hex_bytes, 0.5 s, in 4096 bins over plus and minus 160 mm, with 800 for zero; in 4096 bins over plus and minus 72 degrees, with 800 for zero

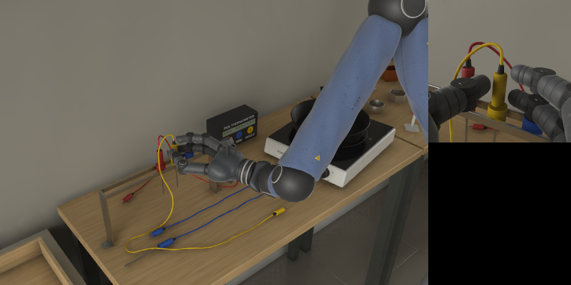R -97 662 996, -87 -2 49, 49 -3 87, 20, tips 0 -21 176, 15 21 178, -15 21 178. Base. Camera 1727, -1 54 84, 100 1 0

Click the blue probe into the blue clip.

8037F96B28017FA806DA28007ED80E800800800800800800800800800
